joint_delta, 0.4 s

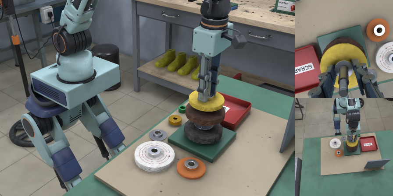R joints 4 28 7 75 -3 77 3, 577 4 184, 1 1 -100, -1 -100 -1, 35. Torso joints 289. Base. Camera 922 -691 630, -53 67 -53, 78 62 0

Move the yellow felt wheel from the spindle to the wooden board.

R498494500431502575497465 B500500500
